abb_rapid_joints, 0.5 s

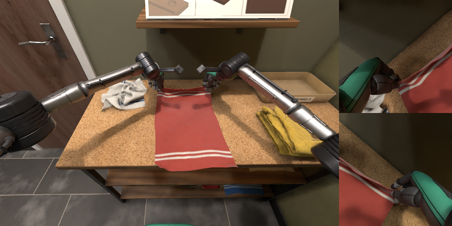R joints 65 34 -52 79 39 -63 31, 684 -181 851, 8 1 -100, 99 9 8, 0, tips 18 54 122, 27 61 127, 5 42 122, -13 46 122, -27 49 109. L joints 83 21 -80 71 42 -60 53, 689 44 850, 9 -1 -100, -99 9 -9, 0, tips 12 -46 125, 22 -52 126, 1 -51 126, -12 -47 122, -28 -49 110. Torso joints 210. Base. Head 0 38. Camera 157 0 1258, 68 0 -74, 0 -100 0
T_ROB_R: MoveAbsJ [65.5,33.9,-52.3,79.2,38.8,-63.2,31.4], vmax, fine, tool0;
T_ROB_R: g_MoveTo 0.0;
T_ROB_R: Set_thumb [18.5,54.3,122.2];
T_ROB_R: Set_index [26.9,60.7,127.3];
T_ROB_R: Set_middle [4.6,42.0,122.3];
T_ROB_R: Set_ring [-12.8,46.4,122.0];
T_ROB_R: Set_little [-27.4,48.8,109.3];
T_ROB_L: MoveAbsJ [82.9,20.8,-79.6,70.6,41.5,-59.6,52.9], vmax, fine, tool0;
T_ROB_L: g_MoveTo 0.0;
T_ROB_L: Set_thumb [12.2,-45.5,124.6];
T_ROB_L: Set_index [22.3,-52.3,126.3];
T_ROB_L: Set_middle [1.2,-50.9,126.5];
T_ROB_L: Set_ring [-12.2,-46.9,121.5];
T_ROB_L: Set_little [-28.1,-49.1,109.5];
Set_torso [210.3];
Set_base [0.0,0.0,0.0];
Set_head [0.0,37.9];

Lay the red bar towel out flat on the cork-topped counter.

T_ROB_R: MoveAbsJ [67.8,28.6,-52.9,67.8,39.4,-60.4,27.3], vmax, fine, tool0;
T_ROB_R: Set_thumb [19.9,80.7,106.7];
T_ROB_R: Set_index [19.2,35.2,116.4];
T_ROB_R: Set_middle [5.0,39.7,120.8];
T_ROB_R: Set_ring [-12.9,46.4,122.0];
T_ROB_R: Set_little [-27.3,48.8,109.3];
T_ROB_L: MoveAbsJ [82.8,14.3,-78.8,56.3,44.7,-55.9,46.4], vmax, fine, tool0;
T_ROB_L: Set_thumb [19.1,-80.7,106.3];
T_ROB_L: Set_index [18.5,-28.9,115.0];
T_ROB_L: Set_middle [4.6,-39.3,120.4];
T_ROB_L: Set_ring [-12.2,-47.3,121.6];
T_ROB_L: Set_little [-28.0,-49.1,109.5];
